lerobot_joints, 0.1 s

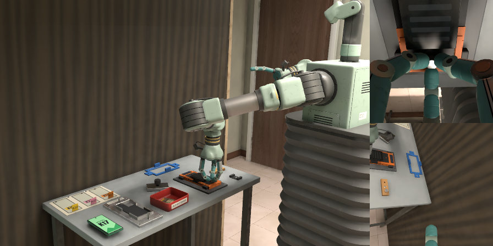R joints 47 40 -25 131 -124 75 -115, 470 -61 390, 41 85 -32, 91 -39 13, 142, tips 0 -82 147, 71 41 147, -71 41 147. L joints 68 55 -95 113 95 -88 -147, 412 275 42, 0 -1 -100, 58 -82 0, 8, tips 0 12 146, 10 -6 145, -10 -6 145. Torso joints 491. Camera -660 1285 648, 75 -61 -25, -63 -78 1
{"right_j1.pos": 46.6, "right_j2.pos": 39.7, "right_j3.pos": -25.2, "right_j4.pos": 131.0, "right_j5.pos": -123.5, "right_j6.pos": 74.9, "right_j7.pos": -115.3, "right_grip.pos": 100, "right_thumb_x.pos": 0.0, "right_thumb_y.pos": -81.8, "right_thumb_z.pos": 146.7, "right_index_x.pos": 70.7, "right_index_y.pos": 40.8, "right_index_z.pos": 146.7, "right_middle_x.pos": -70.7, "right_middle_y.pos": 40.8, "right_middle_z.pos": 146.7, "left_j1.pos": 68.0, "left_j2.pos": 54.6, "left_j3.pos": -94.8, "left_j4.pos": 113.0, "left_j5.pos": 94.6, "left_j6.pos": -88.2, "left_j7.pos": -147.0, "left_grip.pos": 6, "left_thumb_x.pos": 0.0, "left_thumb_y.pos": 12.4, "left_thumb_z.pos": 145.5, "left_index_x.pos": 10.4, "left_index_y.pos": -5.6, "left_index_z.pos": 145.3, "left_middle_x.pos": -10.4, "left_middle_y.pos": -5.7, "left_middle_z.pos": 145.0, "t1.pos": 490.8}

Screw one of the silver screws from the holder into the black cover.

{"right_j1.pos": 46.6, "right_j2.pos": 39.7, "right_j3.pos": -25.2, "right_j4.pos": 131.0, "right_j5.pos": -123.5, "right_j6.pos": 74.9, "right_j7.pos": -115.3, "right_grip.pos": 100, "right_thumb_x.pos": 0.0, "right_thumb_y.pos": -81.8, "right_thumb_z.pos": 146.7, "right_index_x.pos": 70.7, "right_index_y.pos": 40.8, "right_index_z.pos": 146.8, "right_middle_x.pos": -70.7, "right_middle_y.pos": 40.8, "right_middle_z.pos": 146.8, "left_j1.pos": 67.8, "left_j2.pos": 54.5, "left_j3.pos": -94.1, "left_j4.pos": 113.0, "left_j5.pos": 95.2, "left_j6.pos": -89.0, "left_j7.pos": -167.3, "left_grip.pos": 0, "left_thumb_x.pos": 0.0, "left_thumb_y.pos": 11.4, "left_thumb_z.pos": 144.5, "left_index_x.pos": 8.9, "left_index_y.pos": -5.1, "left_index_z.pos": 144.3, "left_middle_x.pos": -9.4, "left_middle_y.pos": -4.7, "left_middle_z.pos": 144.0, "t1.pos": 490.8}
